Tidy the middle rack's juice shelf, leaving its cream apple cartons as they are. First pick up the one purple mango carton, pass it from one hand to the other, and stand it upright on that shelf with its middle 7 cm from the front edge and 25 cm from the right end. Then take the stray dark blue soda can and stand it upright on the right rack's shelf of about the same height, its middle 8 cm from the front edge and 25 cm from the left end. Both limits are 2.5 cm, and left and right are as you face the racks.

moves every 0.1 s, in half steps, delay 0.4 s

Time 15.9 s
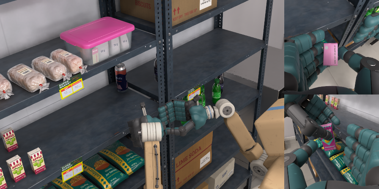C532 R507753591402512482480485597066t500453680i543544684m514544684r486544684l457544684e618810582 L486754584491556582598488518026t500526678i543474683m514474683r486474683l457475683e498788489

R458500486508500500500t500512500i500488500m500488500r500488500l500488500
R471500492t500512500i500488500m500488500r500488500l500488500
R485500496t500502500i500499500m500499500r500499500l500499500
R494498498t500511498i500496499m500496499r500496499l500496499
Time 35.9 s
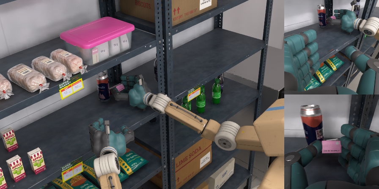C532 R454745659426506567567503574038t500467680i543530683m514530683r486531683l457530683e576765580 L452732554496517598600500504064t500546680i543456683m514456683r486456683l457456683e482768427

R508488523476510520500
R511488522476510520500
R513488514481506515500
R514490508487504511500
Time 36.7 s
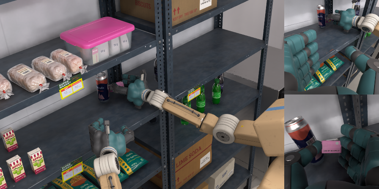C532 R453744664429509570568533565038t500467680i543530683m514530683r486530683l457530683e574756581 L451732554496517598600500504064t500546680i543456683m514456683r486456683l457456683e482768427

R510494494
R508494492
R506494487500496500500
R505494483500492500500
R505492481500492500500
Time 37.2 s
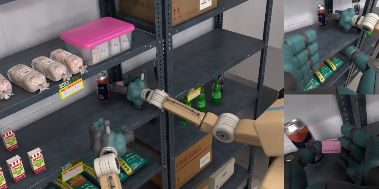C532 R453744665430509570569535564038t500467680i543530683m514530683r486530683l457530683e574755581 L452732554496517598600500504064t500546680i543456683m514456683r486456683l457456683e482768427

R502494480498492501500
R498494477498490501500
R498494477498490499500
R498494477498488499500
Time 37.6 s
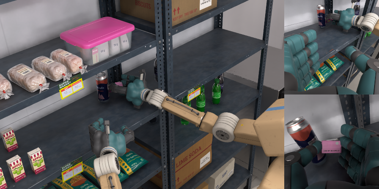C532 R452744663428509568567535566038t500466680i543530683m514530683r486530683l457530683e574754581 L451732554496517598600500504064t500546680i543456683m514456683r486456683l457456683e482768427

R498494477498488501500
R498496477498488501500
R497496474498488501500
R495496472498488501500
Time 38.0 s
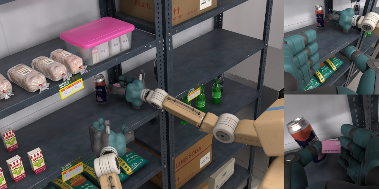C532 R449744659424511564563535569038t500466680i543530683m514530683r486530683l457530683e574755581 L452732554496517598600500504064t500546680i543456683m514456683r486456683l457456683e482768427

R494496471496486501500
R494494469496486501500
R494494469498486501500
R494496469498486499500
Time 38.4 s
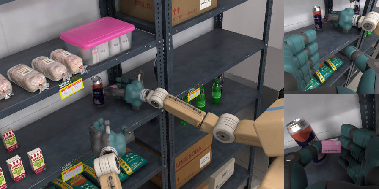C532 R446743655418511557556537574038t500466680i543530683m514530683r486530683l457530683e574756581 L452732554496517598600500504064t500546680i543456683m514456683r486456683l457456683e482768427

R497496468496486499500
R497496466496486501500
R497496466498486501500
R499494466498486499500
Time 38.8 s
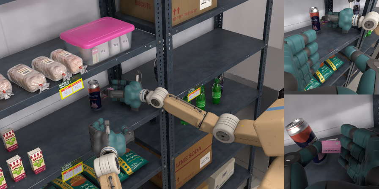C532 R443743649413512548549539578038t500466680i543530683m514530683r486530683l457530683e574755581 L452732554496517598600500504064t500546680i543456683m514456683r486456683l457456683e482768427

R501494467498486499500
R501494465498486499500
R503496466498486499500
R503494468498486499500
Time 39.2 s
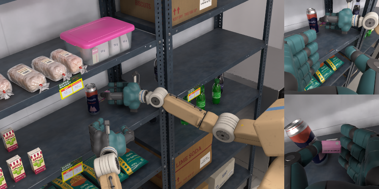C532 R440744643409514539541541581038t500466680i543530683m514530683r486530683l457530683e574754581 L452732554496517598600500504064t500546680i543456683m514456683r486456683l457456683e482768427

R505494468500486500500
R506494471500488500500
R509496474500490500500
R510494478500492500500
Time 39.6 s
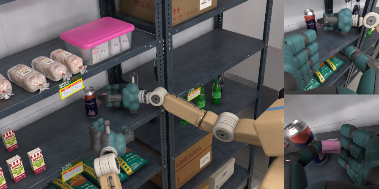C532 R437743637406515530534541585038t500466680i543530683m514530683r486530683l457530683e574754581 L452732554496517598600500504064t500546680i543456683m514456683r486456683l457456683e482768427

R511496484
hold
hold
hold
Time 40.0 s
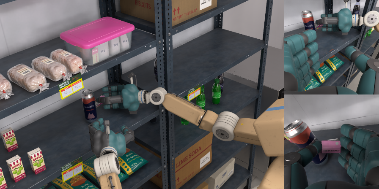C532 R436743632404515523527541587038t500466680i543530683m514530683r486530683l457530683e574753581 L452732554496517598600500504064t500546680i543456683m514456683r486456683l457456683e482768427

hold
R511496489
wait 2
R512496493
hold
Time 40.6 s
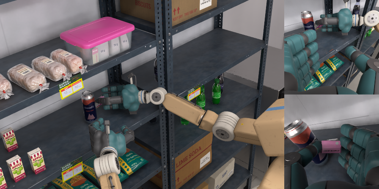C532 R436743631403515521526541588038t500466680i543530683m514530683r486530683l457530683e574753581 L452732554496517598600500504064t500546680i543456683m514456683r486456683l457456683e482768427

hold
R516494496503500497500
R521492500508502494500
R528486504515502490500
R536486506519502483500
R543484502519500476500
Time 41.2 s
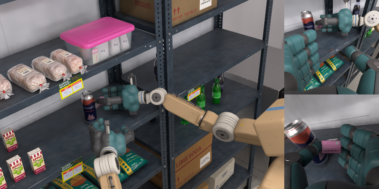C532 R436743631403515521526541588038t500466680i543530683m514530683r486530683l457530683e574753581 L452732554496517598600500504064t500546680i543456683m514456683r486456683l457456683e482768427

R547486495514498471500
R549484489511496468500
R550482483509496467500
R550484483508496465500
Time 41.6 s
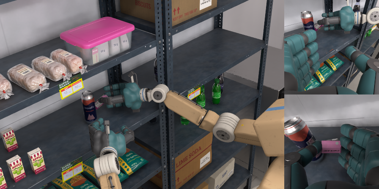C532 R440742632405522525530529591038t500466680i543530683m514530683r486530683l457530683e575755582 L452732554496517598600500504064t500546680i543456683m514456683r486456683l457456683e482768427

R550484483506494464500
R553484482504494464500
R554488478500496465500
R555488476493496465500
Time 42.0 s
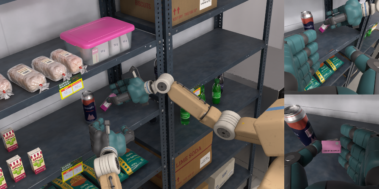C532 R449740631412540526534513593038t500466680i543530683m514530683r486530683l457530683e576753584 L452731554496517598600500504064t500546680i543456683m514456683r486456683l457456683e482768427

R555492474489498464500
R556492472489498466500
R554496471488498468500
R546500478489498472500
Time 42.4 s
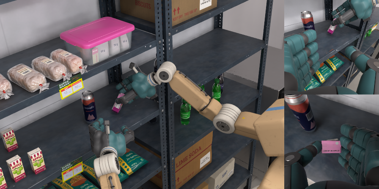C532 R460738627425561525532501595038t500466680i543530683m514530683r486530683l457530683e575744584 L452732554496517598600500504064t500546680i543456683m514456683r486456683l457456683e482769427

R535504481492500477500
R524510488494500484500
R515512492
R514510496499500498500
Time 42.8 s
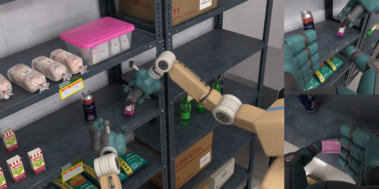C532 R470738622442579519531500595038t500466680i543530683m514530683r486530683l457530683e574731583 L452732554496517598600500504064t500546680i543456683m514456683r486456683l457456683e482769427

R511506497501500498500t500512497i500494499m500493498r500493498l500494499
Rt500504499i500498499m500498499r500498499l500498499
Rt500499500i500501500m500501500r500501500l500501500
Rt500499500i500502500m500502500r500502500l500502500
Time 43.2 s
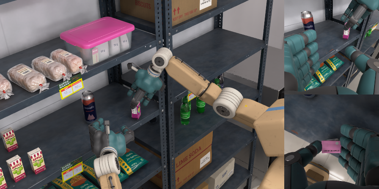C532 R474740620452586515531500595038t500466680i543530683m514530683r486530683l457530683e573723580 L451732554496517598600500504064t500546680i543456683m514456683r486456683l457456683e482769427

Rt500499500i500502500m500502500r500502500l500502500
R512500495t500498500i500502500m500502500r500502500l500502500
Rt500494500i500505500m500506500r500506500l500505500
Rt500492500i500506500m500506500r500506500l500506500
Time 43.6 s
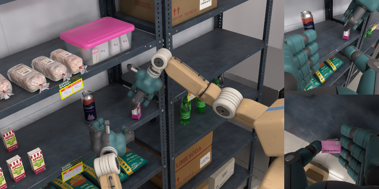C532 R474741620453587515531500595040t500465680i543531683m514531683r486531683l457531683e573722579 L452732554496517598600500504064t500546680i543456683m514456683r486456683l457456683e482769427

Rt500494500r500505500
Rt500497500
R510498494499500502500
R507500496502500507500i500501500m500501500l500501500
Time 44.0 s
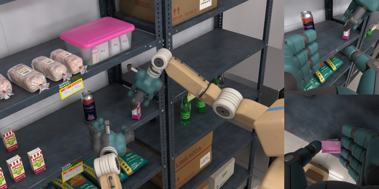C532 R474741620453587515531500595045t500463680i543534683m514534683r486534683l457534683e573722579 L452732554496517598600500504064t500546680i543456683m514456683r486456683l457456683e482769427

R509502498504500514500
R511506499507500521500
R511506497509500527500
R509508496508500529500
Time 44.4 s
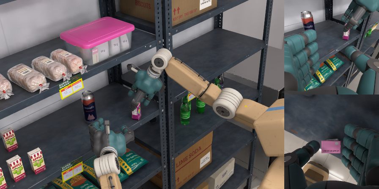C532 R474741620453587515531500595055t500458680i543539683m514539683r486539683l457539683e573723579 L452732554496517598600500504064t500546680i543456683m514456683r486456683l457456683e482769427

R507506496510500532500
R507504496508500529500
R507504498506498522500
R504502499504498514500
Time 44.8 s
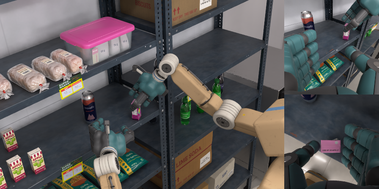C532 R475742620441578520531499595055t500458680i543539683m514539683r486539683l457539683e575743585 L452732554496517598600500504064t500546680i543456683m514456683r486456683l457456683e482769427

R504500499502500507500
hold
hold
hold
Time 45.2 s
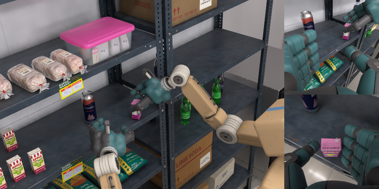C532 R475743620426563524531500595055t500458680i543539683m514539683r486539683l457539683e579762586 L452731554496517598600500504064t500546680i543456683m514456683r486456683l457456683e482769427

hold
R504496501
R501496502
R501496502
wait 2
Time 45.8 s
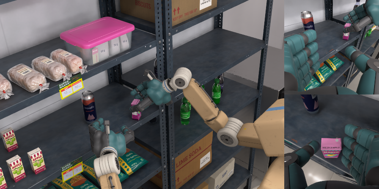C532 R475743620424560525531500595055t500458680i543539683m514539683r486539683l457539683e580764585 L452732554496517598600500504064t500546680i543456683m514456683r486456683l457456683e482769427

R509494496500498500500
R512494493499496502500t500502500i500498500m500498500r500498500l500498500
Rt500505500i500492500m500492500r500492500l500492500
Ri500495500m500495500r500495500l500495500
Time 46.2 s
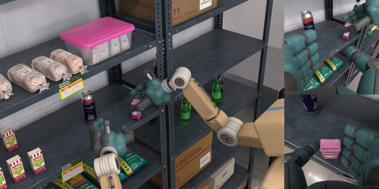C532 R475743620424560525531500595055t500458680i543539683m514539683r486539683l457539683e580764586 L452732554496517598600500504064t500546680i543456683m514456683r486456683l457456683e482769427

Rt500505500i500495500m500495500r500495500l500495500
Rt500505500i500496500m500496500r500496500l500496500
Rt500505500i500496500m500496500r500496500l500496500
Rt500501500i500501500m500501500r500501500l500501500
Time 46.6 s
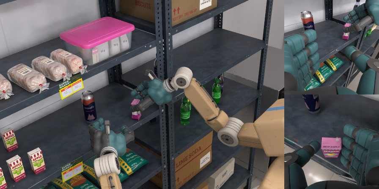C532 R476743619423560524529500596049t500460680i543535683m514535683r486535683l457535683e580765586 L452731554496517598600500504064t500546680i543456683m514456683r486456683l457456683e482769427

Rt500509497i500497499m500497499r500497499l500497499
Rt500519494i500493498m500493498r500493498l500493498
Rt500525491i500490497m500489497r500489497l500490497
R504494499t500522493
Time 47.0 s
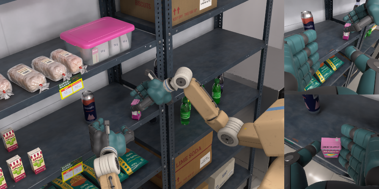C532 R476743619423560523529500596041t500464680i543531683m514531683r486531683l457531683e580765586 L451732554496517598600500504064t500546680i543456683m514456683r486456683l457456683e482769427

R502492499i500490497m500488497r500488497l500490497
R501486498t500520494i500490498l500490498
R491482493m500489497r500489497
R480478490500498500500
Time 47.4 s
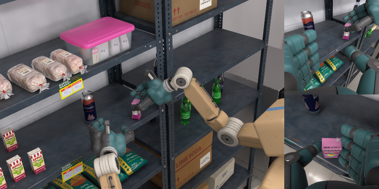C532 R476743619423560524529500596038t500468679i543531683m514531683r486531683l457531683e580765586 L452732554496517598600500504064t500546680i543456683m514456683r486456683l457456683e482769427

R463482483500496500500
R450490478500494500500t500519495
R442496476500492500500i500491498l500491498
R442496476501492502500
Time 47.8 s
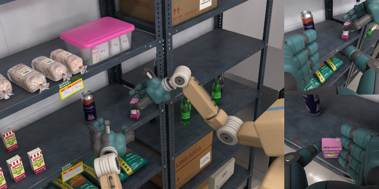C532 R474741619423560523529500596037t500468679i543531683m514531683r486531683l457531683e579762586 L452731554496517598600500504064t500546680i543456683m514456683r486456683l457456683e482769427

R452500478501494502500
R463504483499496502500
R480508490t500518495m500491498r500491498
R493512494l500492498
